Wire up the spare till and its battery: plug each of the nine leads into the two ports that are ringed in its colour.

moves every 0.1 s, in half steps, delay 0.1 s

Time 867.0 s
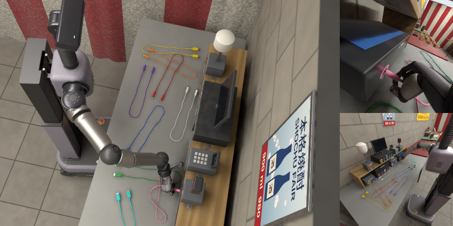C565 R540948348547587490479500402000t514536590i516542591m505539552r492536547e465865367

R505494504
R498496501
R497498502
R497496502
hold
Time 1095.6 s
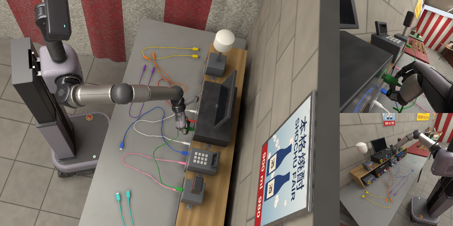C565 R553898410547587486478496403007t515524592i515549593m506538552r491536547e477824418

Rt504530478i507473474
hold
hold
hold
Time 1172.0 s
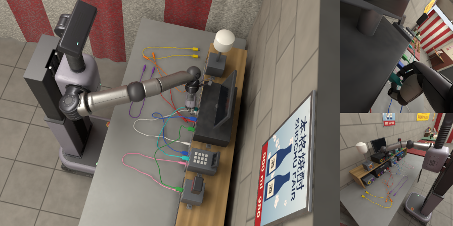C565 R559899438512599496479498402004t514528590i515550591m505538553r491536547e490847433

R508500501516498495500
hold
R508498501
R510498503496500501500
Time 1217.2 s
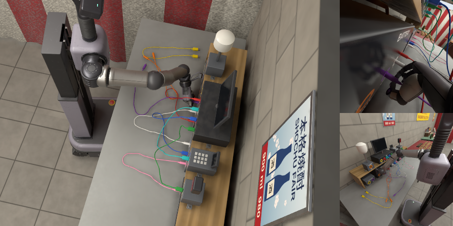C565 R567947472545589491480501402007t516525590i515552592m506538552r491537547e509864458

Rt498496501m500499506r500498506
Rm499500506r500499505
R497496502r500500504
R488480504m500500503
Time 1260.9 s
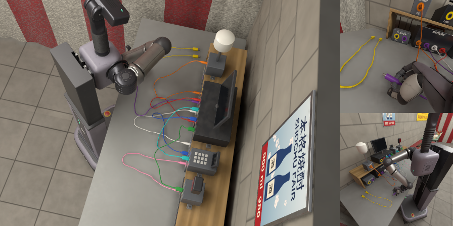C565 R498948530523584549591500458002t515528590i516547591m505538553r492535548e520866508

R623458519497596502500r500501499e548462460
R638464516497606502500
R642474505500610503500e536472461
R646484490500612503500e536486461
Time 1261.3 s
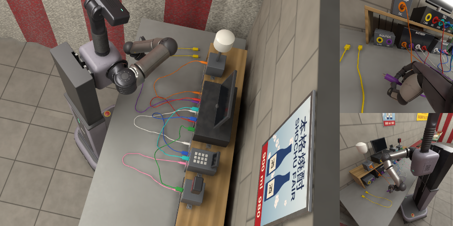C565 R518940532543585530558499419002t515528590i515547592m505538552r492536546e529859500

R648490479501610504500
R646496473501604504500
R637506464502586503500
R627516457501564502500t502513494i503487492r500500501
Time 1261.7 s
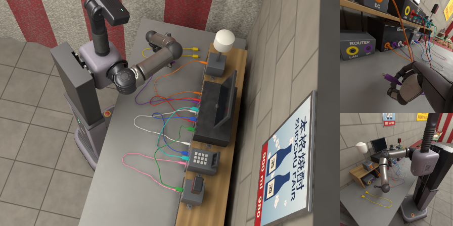C565 R538939528551586505510500401002t515528590i515547592m505538552r492536546e533859495

R608526451500540500500t501515492i503485490
R592530450500522500500i503486491
R575532453t501511495i502489494
R562528460
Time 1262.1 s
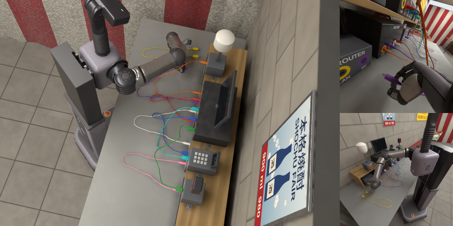C565 R558943520549586490481500402002t514528590i516547592m505538552r492536547e537864488

R539518472
R521510485i501489493
hold
hold
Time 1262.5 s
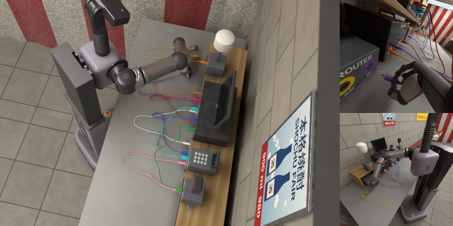C565 R564946515549586490480500402002t514528590i516547592m505538552r492536547e539865486

hold
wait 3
R496496501
hold
R496496501
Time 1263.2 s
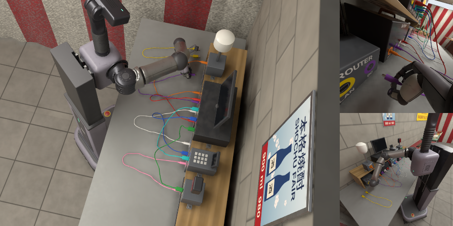C565 R565946515550586490480500402002t514528590i515547592m505538552r492536547e539865486

R496498501
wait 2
R518500494501502504500
R538500487502502506500
R550500483501502509500
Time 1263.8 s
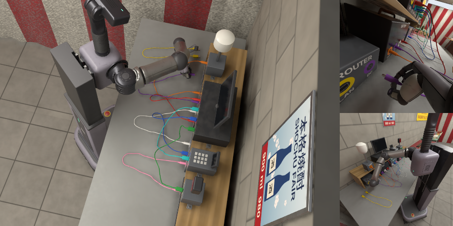C565 R565946515549587490480500402002t514528590i515547592m505538552r492536547e539865485

R549500486502502506500
R539498492
R528496497
R516496501
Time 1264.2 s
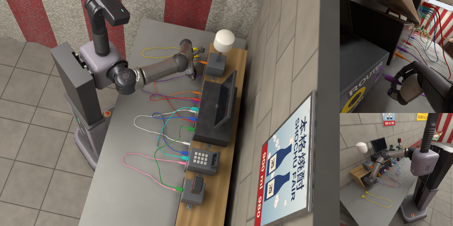C565 R572947513546588490479500402002t514528590i515547592m505538552r492536547e540866484

Rt503511495
hold
Rt503512495i503488493
Rt503514493i503486491
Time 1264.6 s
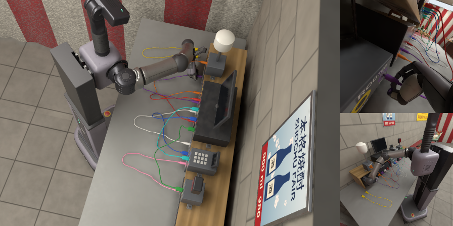C565 R574946513546588490478501402002t515528590i515547592m505538552r492536547e540866484

Rt503516491i504484489
R502498499t503521487i505481485m500500501
R507498502t504525483i506477480
R512498503t504527481i506476478
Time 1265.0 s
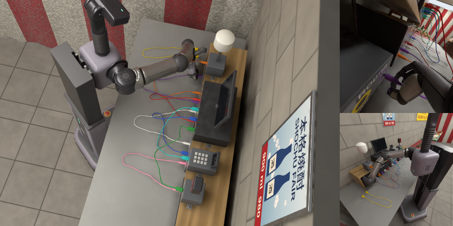C565 R574946513546588490478501402002t515528590i515547591m505538552r492536547e539866484

R518498504
R521498505
R521498505
hold
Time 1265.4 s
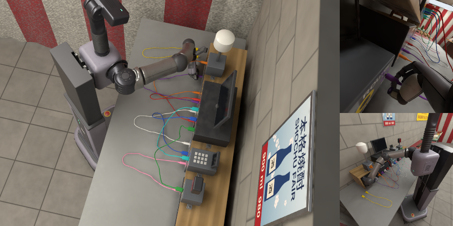C565 R575946513545589490478500402001t515529590i515547591m505538553r492536547e539867485

hold
hold
hold
R501498502
R493498500t504524483
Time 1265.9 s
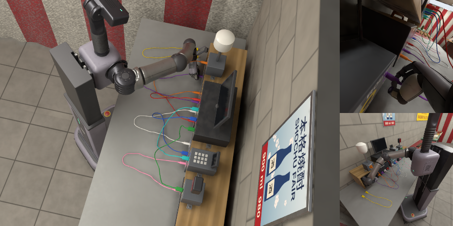C565 R576946514545589490478500402000t515531589i515549592m505538553r492536547e539867485

hold
hold
hold
Rt503523484i506475479m500500499
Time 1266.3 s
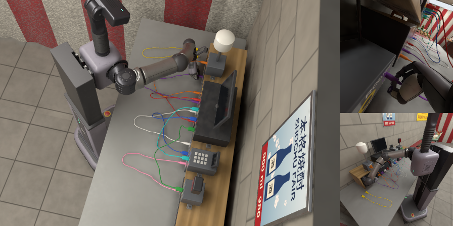C565 R576946514546588490478501402000t516530590i515548592m505538553r492536547e539867485

Rt502520488i505478483r500501499
Rt501516491i504481487m500501498r500501498
Rt500511494i503485490
Ri503485491
Rt500506497i501492496m500499500r500500501
R497498502t500501500i500499500m500499501r500500501
Rt500499500i500501500
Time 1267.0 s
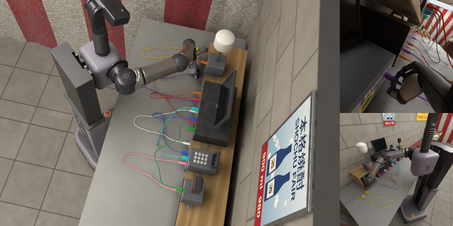C565 R576946514546588490478501402002t516529590i515548592m505539551r492537546e539867485

Rt500498500i500502500
Rt500497499i500503499
Rt499492500i499508499m500499502r500499502
Rt499493501i499509499m500499505r500498505
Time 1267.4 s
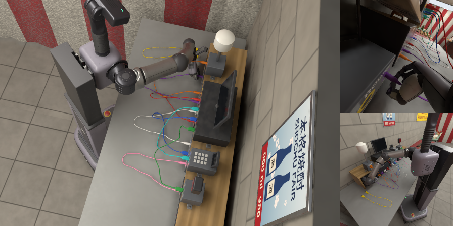C565 R576946514546588491478501402006t516527590i515551592m505538552r492537546e539867485

Rt498495500i499507499r500497505
Ri500502500m500500505r500498506
Rt499500500m500500505
R493490500m500500505r500500503
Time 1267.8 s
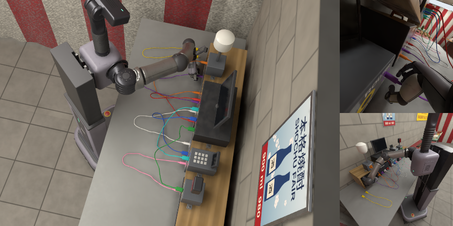C565 R575946514546588490478501402016t515520590i514559591m505537557r492534552e539867485

R484476502r500500502
R471458511
R456442522m500500501
R444432536
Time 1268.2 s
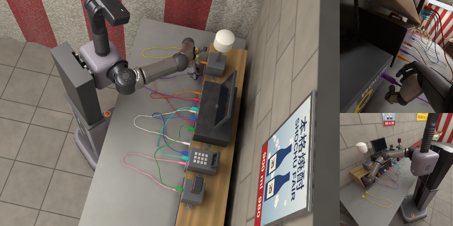C565 R574944514546588490479501402015t514520591i514559592m505537562r492534555e539865485

R434426546
R435430547
R443440541
R458456531
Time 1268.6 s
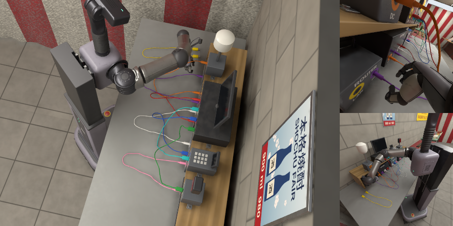C565 R564932521546588491479501402015t514520591i514559592m505537562r492534555e538857487

hold
hold
hold
hold
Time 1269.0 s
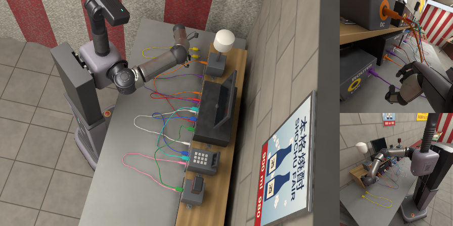C565 R560928524546588491479501402015t514520591i514559592m505537562r492534555e537855489

hold
B501503500
B504512499
R497498502 B508525498
B513537497
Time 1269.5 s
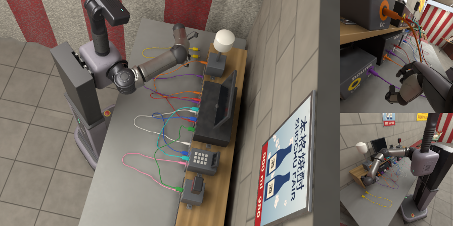C565 R560928525546589491478501402015t514520591i514559592m505537562r492534555e537855490

B517547496
B519555496
B520560495
B521560495
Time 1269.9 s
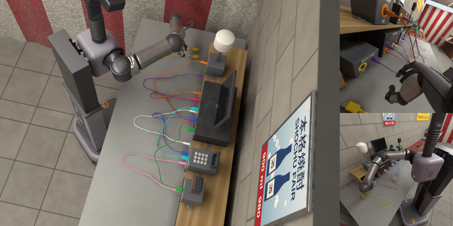C565 R554928544546588490477501403015t514520591i514559592m505537562r492534555e531855509

B521558495
B519553496
B516546496
B512535497
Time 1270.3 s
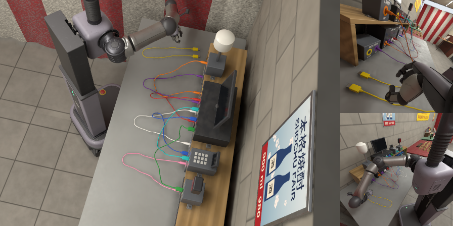C565 R547928570545588489476500403015t514520591i514559592m505537562r492534555e523855537

B508523498
B503510500
R502498493501500502500
B500500500
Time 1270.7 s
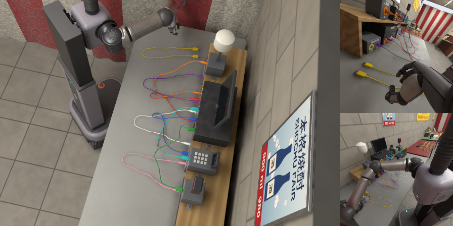C565 R545928579545588489475500403015t514520591i514559592m505537562r492534555e521855543

B501502499
B501504499
B501505500
B502506500
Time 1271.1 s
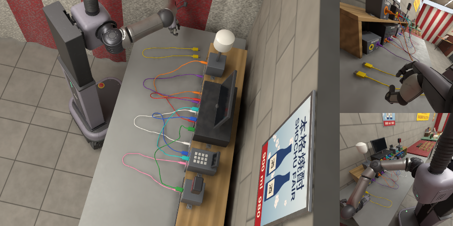C565 R545928578545589489475500403015t514520591i514559592m505537562r492534555e521855544

B503506500
B503507499
B502507499
B502508499
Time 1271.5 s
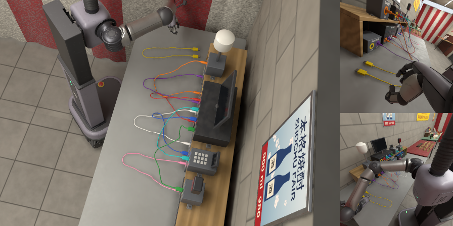C565 R545928581545589489475501403015t514520591i514559592m505537562r492534555e520855546

B503509500
B504510499
B504510499
B503510499
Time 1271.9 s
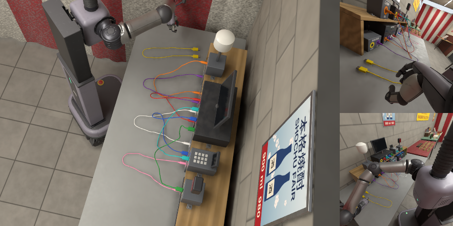C565 R543928584545589489475501403015t514520591i514559592m505537562r492534555e519855549

B503510499
B503510499
B504510499
B504511500
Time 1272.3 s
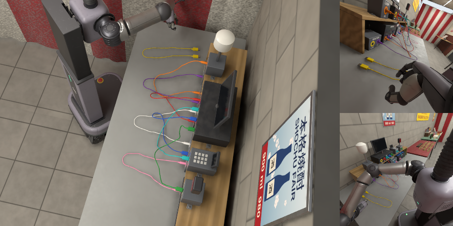C565 R542928589545589489475501403015t514520591i514559592m505537562r492534555e518855554

B504511500
B503510499
B503509499
B503509499
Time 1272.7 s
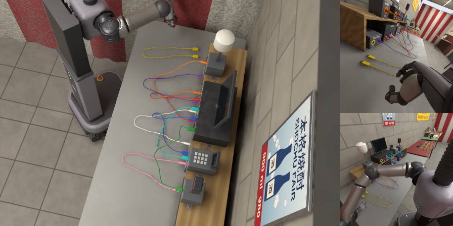C565 R541928593545589489475500403015t514520591i514559592m505537562r492534555e517855559

B503508499
B503508499
B502507500
B502506500
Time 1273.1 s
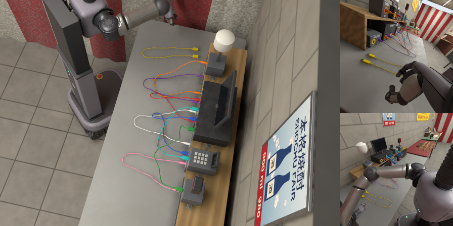C565 R541928596545589489474500403015t514520591i514559592m505537562r492534555e516855561

B502505500
B502505499
B501504499
hold
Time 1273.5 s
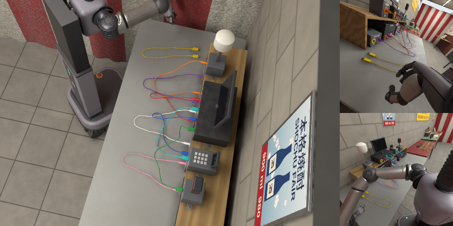C565 R540928598545589489474500403015t514520591i514559592m505537562r492534555e515855564

B500501500
hold
B501501500
hold
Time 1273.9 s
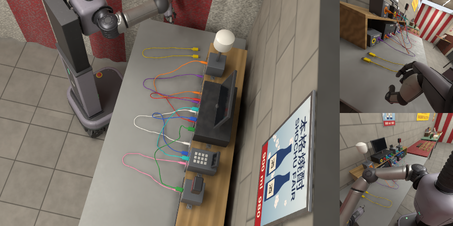C565 R540928599545589489474501403015t514520591i514559592m505537562r492534555e515855564

B501503500
B501504500
B501504500
B501504500
